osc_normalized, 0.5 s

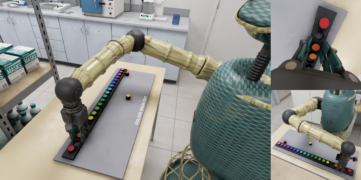R 654 275 903, 1 -1 -100, 100 7 1, 36. Camera 315 646 1486, 22 -77 -60, -95 -31 4

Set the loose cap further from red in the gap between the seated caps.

[-0.093, -0.281, 0.190, 0.000, 0.000, 0.000, 0.36]
